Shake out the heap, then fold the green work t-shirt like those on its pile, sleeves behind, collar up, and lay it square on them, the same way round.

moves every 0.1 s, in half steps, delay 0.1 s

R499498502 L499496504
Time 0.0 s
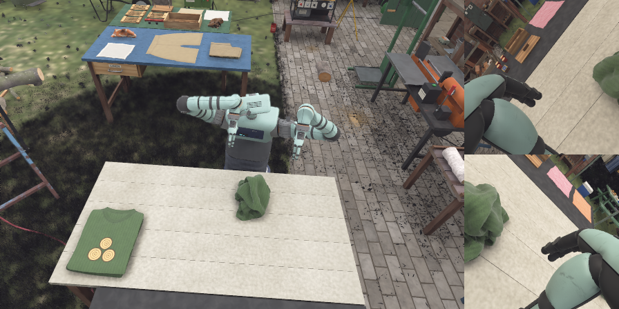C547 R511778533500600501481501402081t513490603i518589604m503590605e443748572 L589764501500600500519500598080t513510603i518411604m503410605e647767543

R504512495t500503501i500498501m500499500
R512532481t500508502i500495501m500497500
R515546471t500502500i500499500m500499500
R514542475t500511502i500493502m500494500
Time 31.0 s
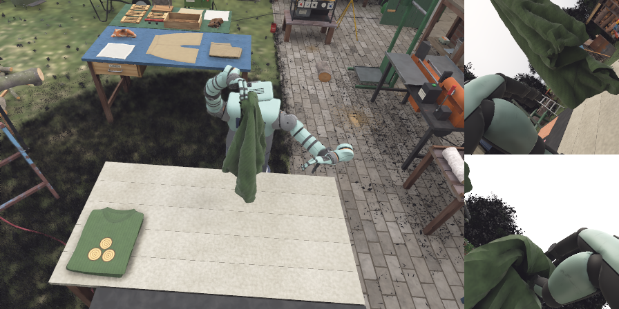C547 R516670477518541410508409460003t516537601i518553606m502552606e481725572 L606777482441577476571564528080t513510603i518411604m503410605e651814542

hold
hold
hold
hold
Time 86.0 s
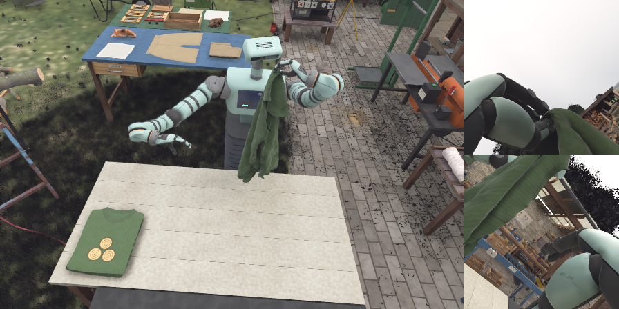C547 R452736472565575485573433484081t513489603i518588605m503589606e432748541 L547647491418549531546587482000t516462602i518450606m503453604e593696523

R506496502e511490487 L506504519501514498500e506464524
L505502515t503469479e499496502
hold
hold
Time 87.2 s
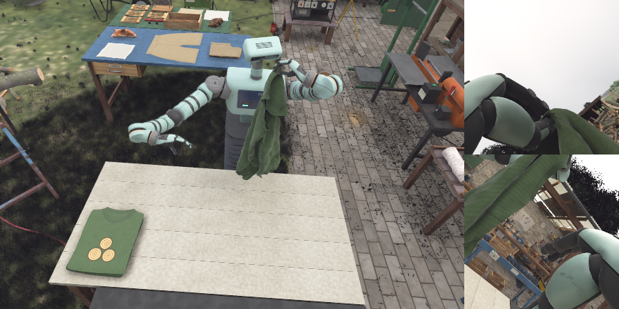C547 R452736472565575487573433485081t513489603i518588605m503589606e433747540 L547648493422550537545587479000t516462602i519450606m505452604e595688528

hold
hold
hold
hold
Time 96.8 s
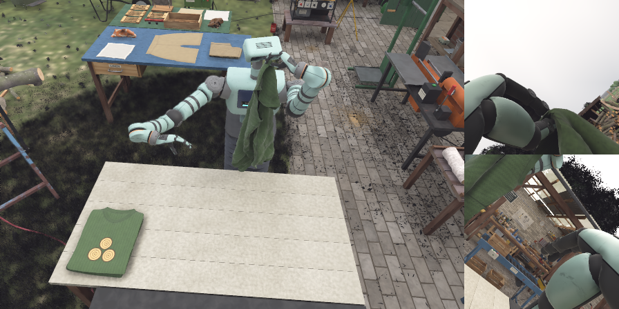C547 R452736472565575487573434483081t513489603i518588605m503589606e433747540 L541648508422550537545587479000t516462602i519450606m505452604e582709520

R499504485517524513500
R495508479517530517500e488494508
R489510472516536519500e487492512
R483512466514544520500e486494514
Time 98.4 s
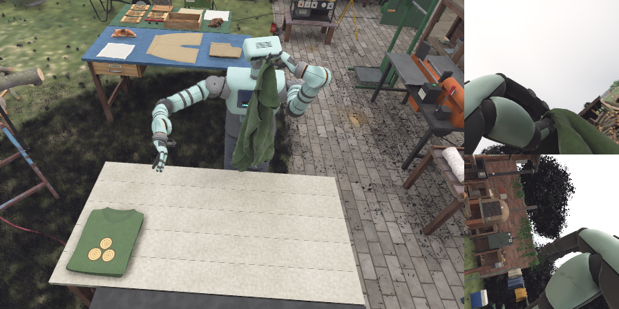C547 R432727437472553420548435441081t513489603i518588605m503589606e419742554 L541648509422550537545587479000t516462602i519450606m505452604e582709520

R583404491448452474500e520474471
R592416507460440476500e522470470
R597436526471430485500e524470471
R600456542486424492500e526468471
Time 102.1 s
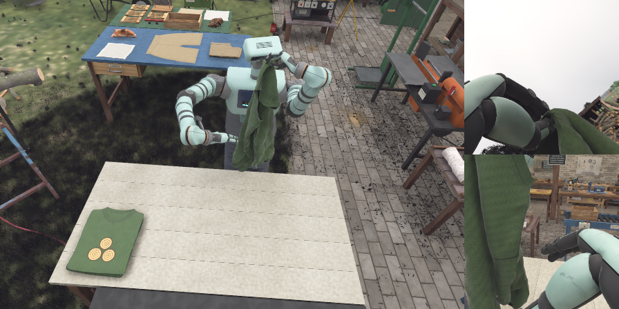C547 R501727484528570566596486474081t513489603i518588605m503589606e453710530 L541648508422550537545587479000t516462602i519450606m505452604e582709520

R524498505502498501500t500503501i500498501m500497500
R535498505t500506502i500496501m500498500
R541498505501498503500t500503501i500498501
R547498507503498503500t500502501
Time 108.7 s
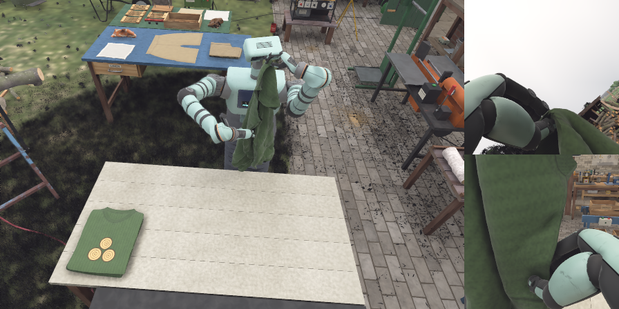C547 R526733499520567572598491481000t514538600i518548603m504547602e454707531 L541648508422550537545587479000t516462602i519450606m505452604e582709520

Rt504527483i498478488m500491496
Ri498477488m500490496
Rt504528482
Ri498476487m500490495
Rt505529481i498476487m500489495
Ri498475487
hold
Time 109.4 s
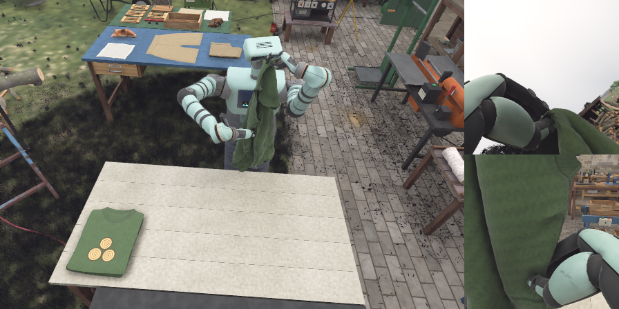C547 R526733499520567572598491481000t514538601i518547604m504546603e454707531 L541648508422550537545587479000t516462602i519450606m505452604e582709520

Rt504530480i498475486
Rm498489494
Rt505531480
hold
Rt505531480
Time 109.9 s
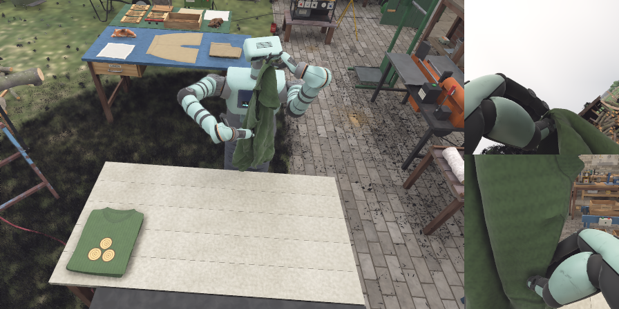C547 R526733499520567572598491481000t514537602i518546605m505545604e454707531 L541648508422550537545587479000t516462602i519450606m505452604e582709520

Ri498474486
Ri498474485
Rt505531479m500488494
Rt505532479
hold
Ri498474485
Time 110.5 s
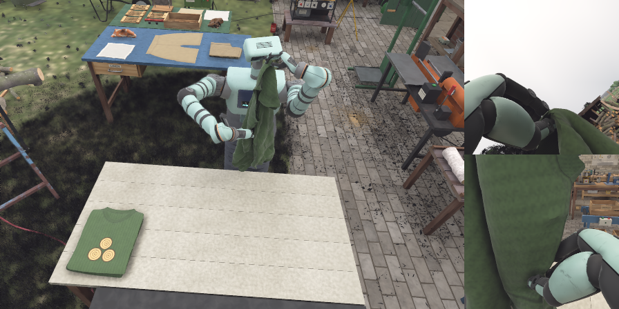C547 R526733499520567572598491481000t513538602i518546605m502542603e454707531 L541648508422550537545587479000t516462602i519450606m505452604e582709520

Rt505532479
hold
Ri498473485
hold
Rt506532478i498472484m503490494
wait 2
Rm502489494
Re512482502
Re524462505
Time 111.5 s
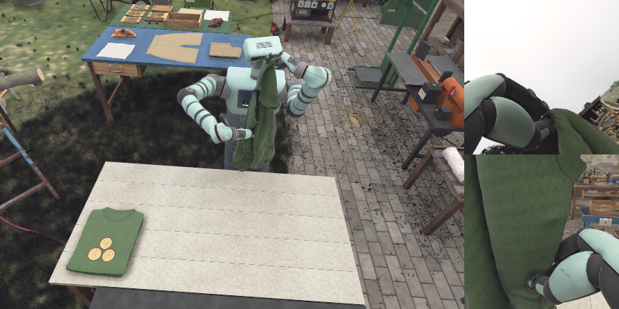C547 R526733499520567572598491481000t513538602i518546605m503543604e454707531 L541648508422550537545587479000t516462602i519450606m505452604e582709520

R501498503500500500500e529456509
Ri497473484e533458508
Re538460508
R500498504e539462510
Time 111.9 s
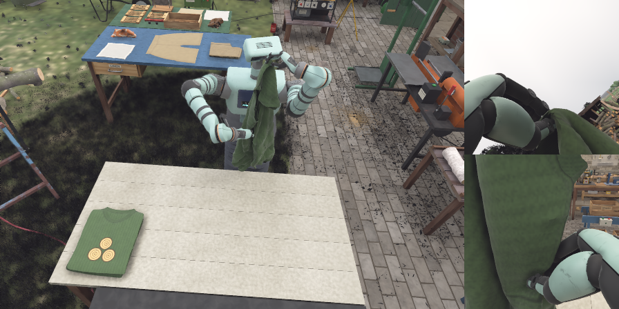C547 R526733499520567572598491481000t514538602i519546605m505543604e459698533 L541648508422550537545587479000t516462602i519450606m505452604e582709520

R499496502498502499500e529472507
R498496499494506493500e500492504 L501496503498498499500
R497498497491508490500 L501496503498496499500
R493498495490510488500 L501498503501496498500
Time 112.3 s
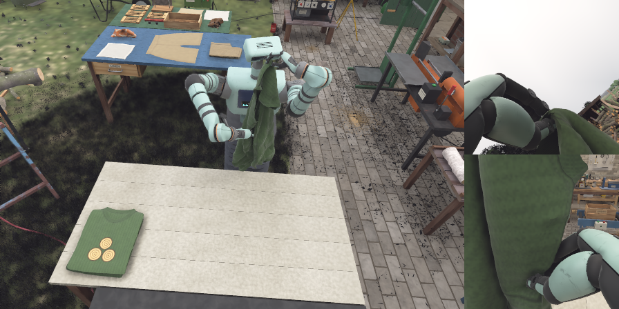C547 R526733498524568569597487478000t514538602i519546605m505543604e463691535 L541648508421550536546586479000t516462602i519450606m505452604e582709520

R491494495489512485500 L503498503501494498500
R491494495489512485500 L505498504499494497500
R492494493487514484500 L506496502499494497500
R492492493485516484500 L508496501499492497500
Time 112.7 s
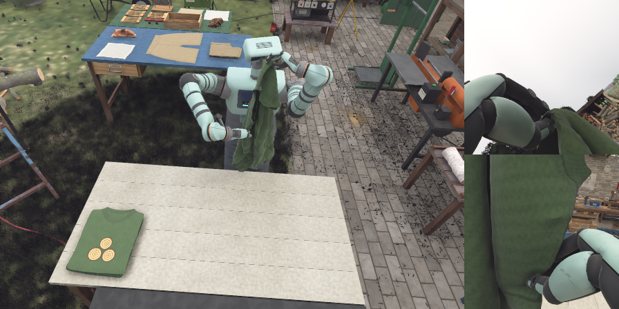C547 R524732496536570562593476472000t514538602i519546605m505543604e457692538 L542648508421551533548586480000t516462602i519450606m505452604e583709520

R492490493486518482500 L508498501501492498500
R489490494486520482500 L508500501501492498500
R488488493483522483500 L508498501499492497500
R488486493483526483500 L510498502499492497500
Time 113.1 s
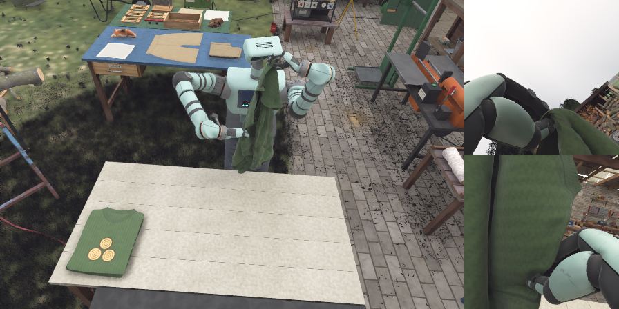C547 R522731493555570546583459463000t514538602i519546605m505543604e448692542 L543648507420553527550585484000t516462602i519450606m505452604e585710519

R487484495485528484500 L513500500499490497500
R486482497487528484500 L513500499500488496500
R486478497486530486500 L515500499500490496500
R486478497485532488500 L516500497499490497500
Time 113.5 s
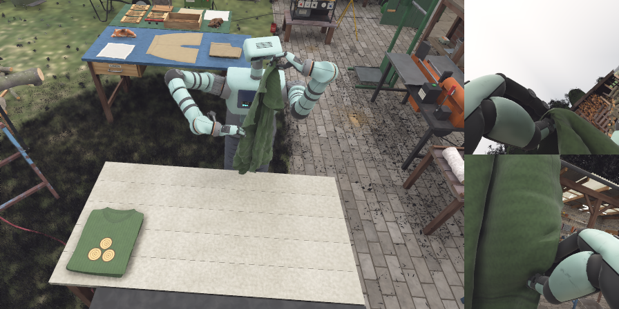C547 R520728490571566524568445452000t514538602i519546605m505543604e438694549 L545649506419556521554583487000t516462602i519450606m505452604e587710519

R487474500486532491500 L516500497499488497500
R487472501488534493500 L518502498500488496500
R487470501487534495500 L520502497500488496500
R487468501488534498500 L521502495499488497500
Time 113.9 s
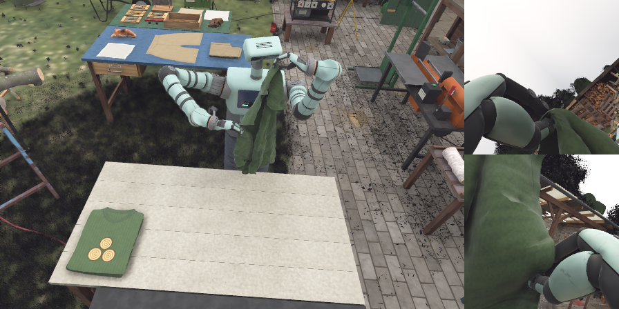C547 R517722489578562498550435443000t514538602i519545605m505543604e429695557 L549650505420558514557582492000t516462602i519450606m505452604e590711518

R487466501489534502500 L521504495499488497500
R487466501490534505500 L521504495500488496500
R486464503489532507500 L523504496500488496500e511502498
R485462505490532509500 L523504496500488496500
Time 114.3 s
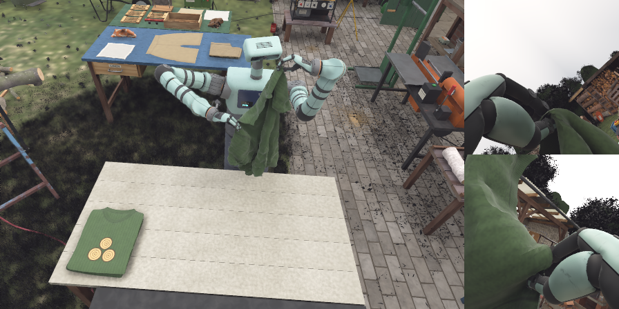C547 R513715488573562473536431437000t514538602i519545605m505543604e422698565 L553651503420560505560580497000t516461602i519450606m505452604e594712517

R483460504493532512500e488516510 L522504493500488496500
R485460505492530514500e496498509 L524504494499488497500
R487460506494528517500e503484510 L524506494499488497500
R488456504495528519500e510474508 L524506494500488496500
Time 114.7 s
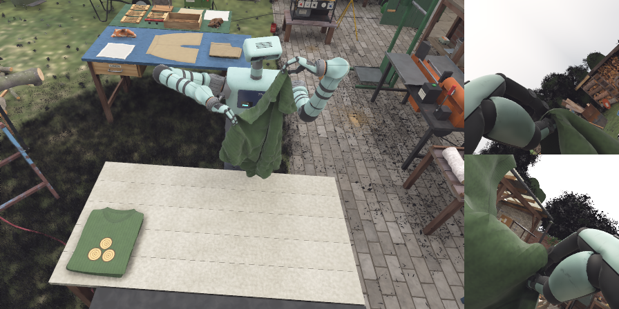C547 R509709488561566456528430434000t514538602i519545605m505543604e419701569 L557653501422562499562579501000t516461602i519450606m505452604e597713517

R488456504497526520500e514468508 L526506495500488496500
R487458506497526520500 L523504496500488496500
R485458505499524521500 L523504496502484494500
R485454507500522522500 L521506495504476491500
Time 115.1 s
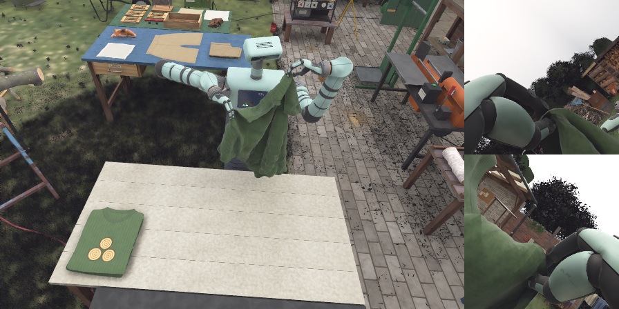C547 R505699488538573443524433430000t514538602i519545605m505543604e422695571 L562655498425565490564576508000t516461602i519450606m505452604e602714517

R486452510501522520500 L521508495504470489500
R486446514502520518500 L523508496504470489500
R487444517502518518500 L526510495504472489500
R485444516503516516500 L526512495504474489500e524498505
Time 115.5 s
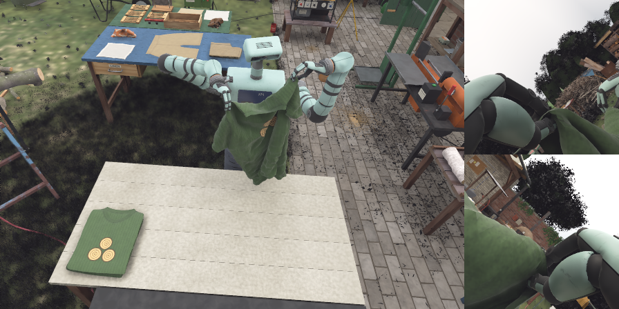C547 R501689490518578440522437425000t514538602i519546606m505543604e426688572 L567658496434571477567570525000t517461602i519450606m505452604e609714517

R485446516505516515500 L524512494506474489500
R485446516506514513500 L522510493505476491500
R486448514505512510500 L519510494504478491500
R486450514505510508500 L519510494504480491500
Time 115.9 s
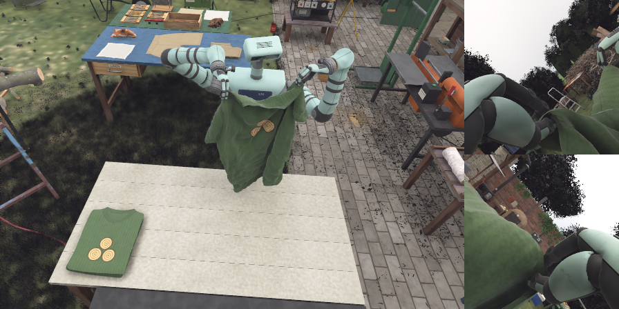C547 R497677493503581442520442421000t514538602i519546606m505543604e430681573 L573661493444577468566564540000t517461602i519450606m505452604e615714518

R488454515505508508500 L519508496503480493500
R491460514506508507500 L516506497502482494500
R491466512507506505500 L513506499502486494500
R491468512505506504500 L511506498502488494500
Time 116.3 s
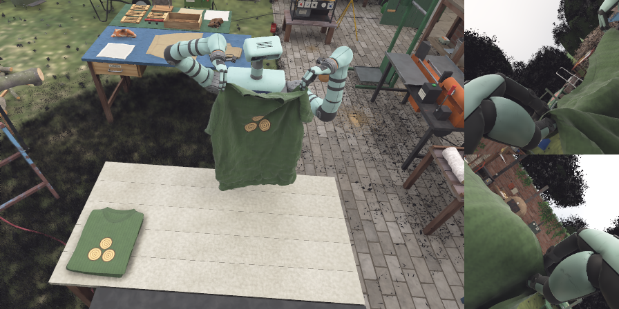C547 R494669495496584446518448417000t514538602i519546606m505543604e435677574 L577664492454580463563559550000t517461602i519450606m505452604e620714520

R493476508504504501500 L509502499501492496500
R496488505502502501500
hold
hold
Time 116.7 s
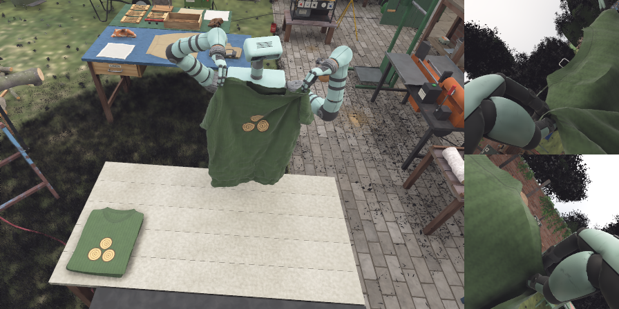C547 R493665496493585448517450415000t514538602i519546606m505543604e437675574 L578665491457582461561558554000t517461602i519450606m505452604e622714520

hold
hold
hold
L499496504
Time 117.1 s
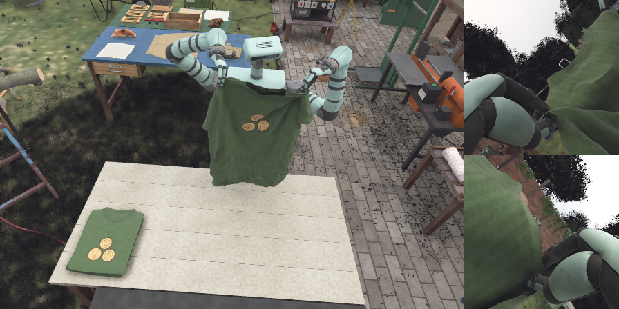C547 R493665496493585448517450415000t514538602i519546606m505543604e437675574 L578665491457582461562558554000t517461602i519450606m505452604e622714520

hold
hold
hold
hold
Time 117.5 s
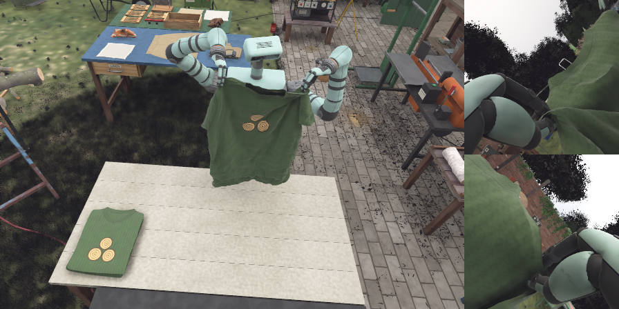C547 R493665496493585448517450415000t514538602i519546606m505543604e437675574 L578665491457582461562558554000t517461602i519450606m505452604e622714520

hold
hold
hold
hold
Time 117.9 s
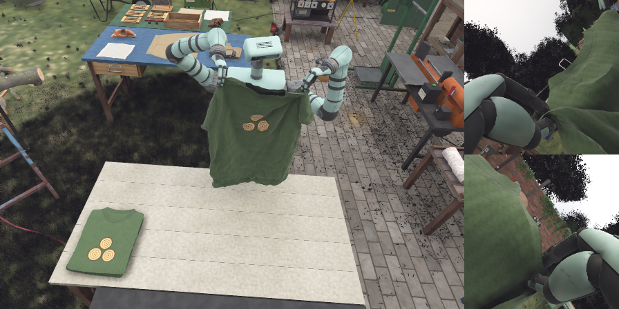C547 R493665496493585448517450415000t514538602i519546606m505543604e437675574 L578665491457582461562558554000t517461602i519450606m505452604e622714520

hold
hold
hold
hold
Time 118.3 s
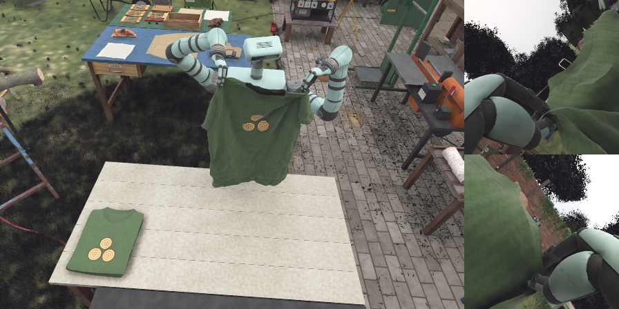C547 R493665496493585448517450415000t514538602i519546606m505543604e437675574 L578665491457582461562558554000t517461602i519450606m505452604e622714520

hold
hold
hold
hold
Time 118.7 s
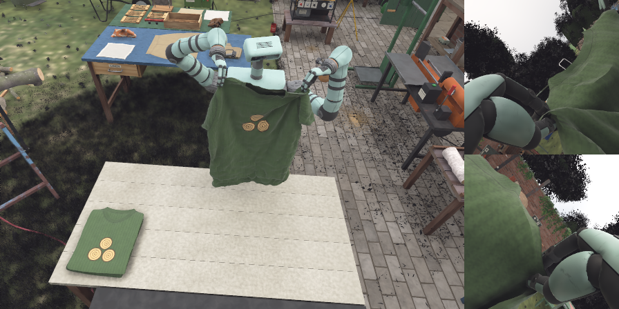C547 R493665496493585448517450415000t514538602i519546606m505543604e437675574 L578665491457582461562558554000t517461602i519450606m505452604e622714520

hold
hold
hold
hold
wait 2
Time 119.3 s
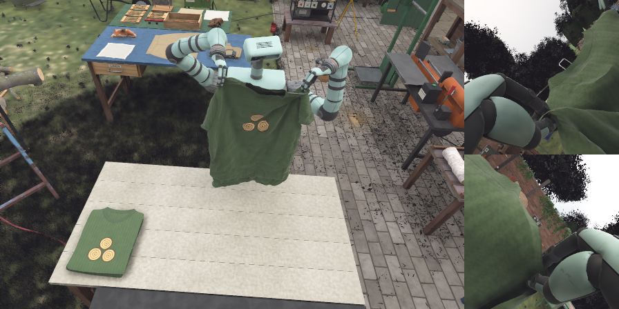C547 R493665496493585448517450415000t514538602i519546606m505543604e437675574 L578665491457582461562558554000t517461602i519450606m505452604e622714520

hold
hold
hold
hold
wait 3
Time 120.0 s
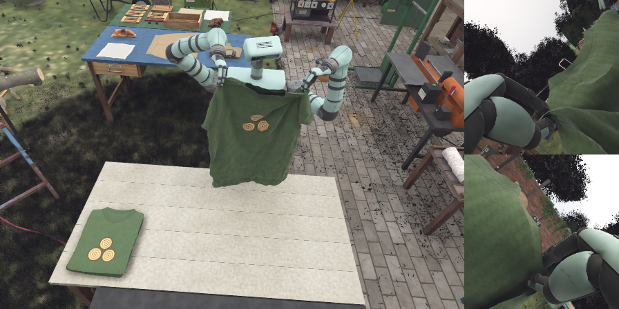C547 R493665496493585448517450415000t514538602i519546606m505543604e437675574 L578665491457582461562558554000t517461602i519450606m505452604e622714520

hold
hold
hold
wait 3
R500486504 L502488505
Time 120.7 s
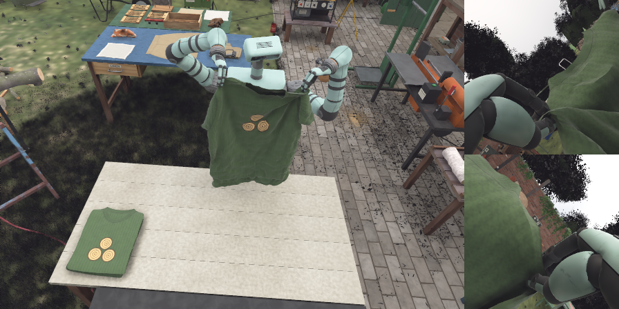C547 R493665496493585448517450415000t514538602i519546606m505543604e437675574 L578665491457582461562558554000t517461602i519450606m505452604e622714520

R499476504 L505478504502498501500e490482503
R499474504500498500500e512490502 L507474505
R498486499 L504488500
R497548480499500502500 L501552479
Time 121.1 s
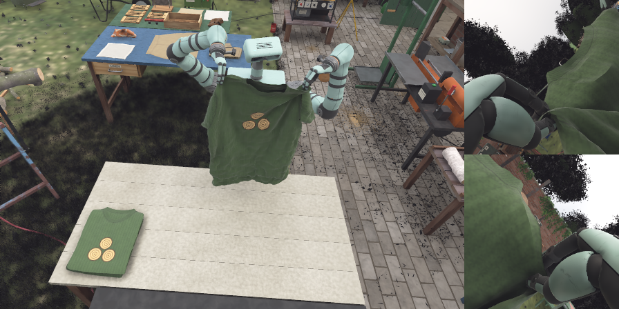C547 R493662496493586449517450415000t514538602i519546606m505543604e439674574 L579662491457582462561557555000t517461602i519450606m505452604e621710521

R496612460 L500612461e499616474
R498586467 L499586468
R498518493 L499518491
R501430530 L500430528
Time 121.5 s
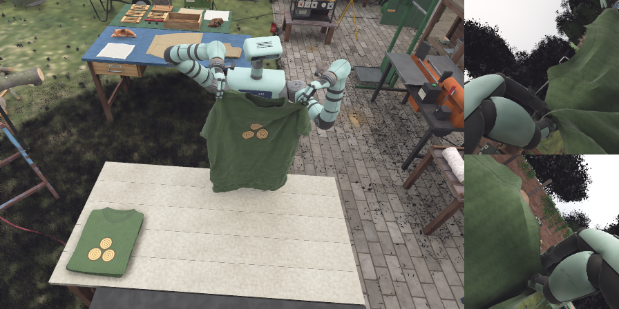C547 R492677489493585448518450415000t514538602i519546606m505543604e434678572 L579677485457582462561558555000t517461602i519450606m505452604e621726518

R503374555 L503374555e497380525
R505406549 L505404549
R502478518 L502476518
R498562471e496504494 L498562471e499568480
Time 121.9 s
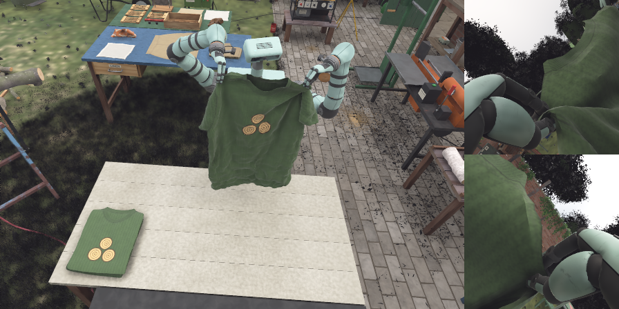C547 R492661495493585449518450415000t514538602i519546606m505543604e439674574 L579661490457582462561557555000t517461602i519450606m505452604e621709522

R496618443e465534485 L497620445e496620471
R497590458e470532482 L498590459
R498518493 L499516491
R501428537 L501428537
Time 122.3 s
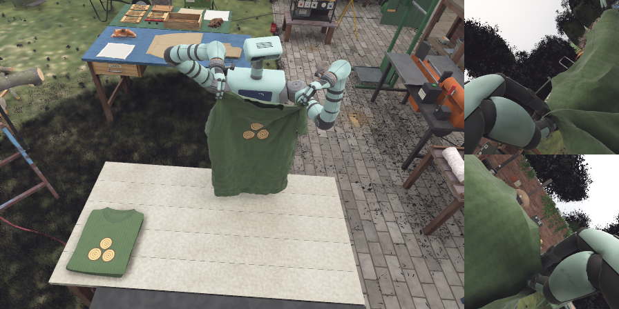C547 R492677489493585449518450415000t514538602i519546606m505543604e434678572 L579678484457582462561558555000t517461602i519450606m505452604e620726518

R504372563 L504372563e501380526
R504404551 L505404549e492414521
R502468518 L502468518e490474505
Le493500497
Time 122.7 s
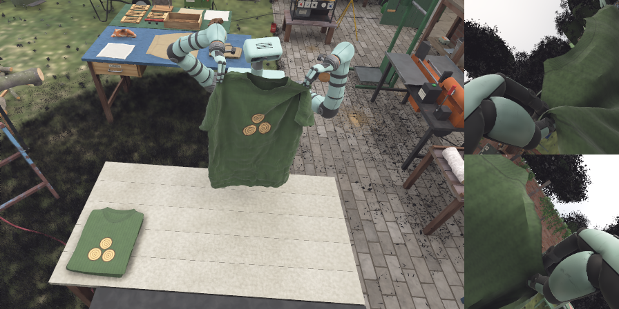C547 R492660498493585448518450415000t514538602i519546606m505543604e439674574 L579660492457582462561557555000t517461602i519450606m505452604e621709522

hold
R498500493 L500500494
hold
hold
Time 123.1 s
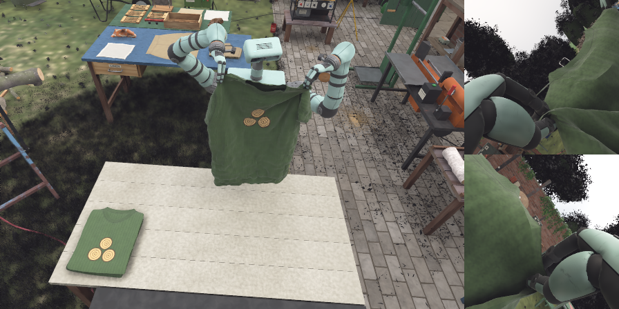C547 R492660495493586449518451415000t514538602i519546606m505543604e440674574 L579660490457582462561557555000t517461602i519450606m505452604e620709522

hold
R501496509 L501496509
R499496504 L500496504
R499496504 L499496502
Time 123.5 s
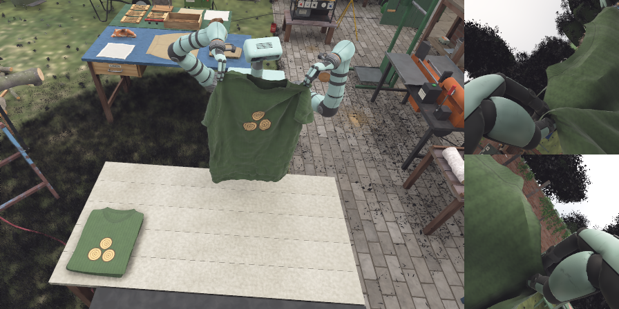C547 R492660497493585448518450415000t514538602i519546606m505543604e439674574 L579660492457582462561557555000t517461602i519450606m505452604e621709522

hold
L500498506
hold
hold
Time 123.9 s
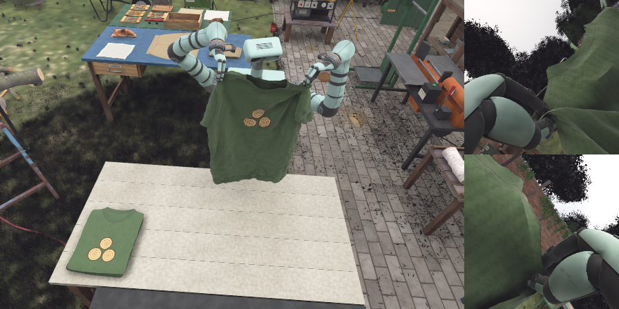C547 R492660497493585449518450415000t514538602i519546606m505543604e439674575 L579660492457582462561557555000t517461602i519450606m505452604e621709522

hold
L501496503
hold
hold
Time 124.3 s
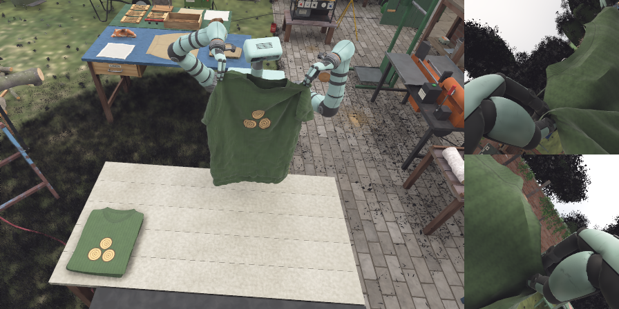C547 R492659497493585448518450415000t514538602i519546606m505543604e439674575 L579660492457582462561557555000t517461602i519450606m505452604e621709522

hold
hold
hold
hold
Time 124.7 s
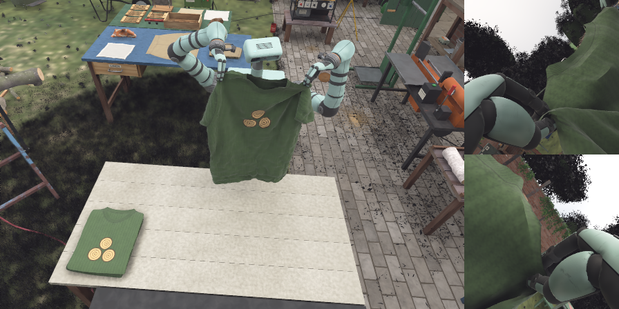C547 R492660497493585448518450415000t514538602i519546606m505543604e439674575 L579660492457582462561557555000t517461602i519450606m505452604e621709522

hold
hold
hold
hold
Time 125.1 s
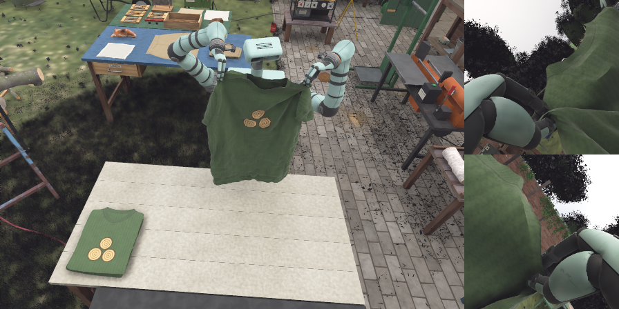C547 R492660497493585448518450415000t514538602i519546606m505543604e439674575 L579660492457582462561557555000t517461602i519450606m505452604e621709522

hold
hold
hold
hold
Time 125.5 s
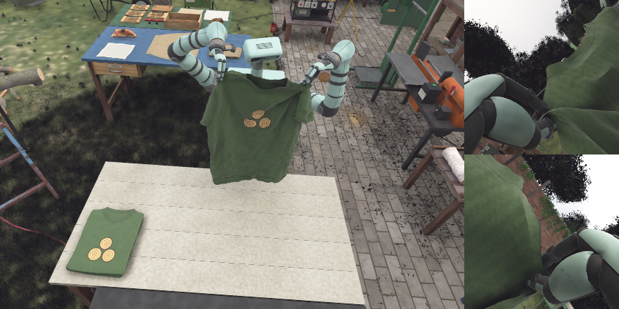C547 R492660497493585448518450415000t514538602i519546606m505543604e439674575 L579660492457582462561557555000t517461602i519450606m505452604e621709522

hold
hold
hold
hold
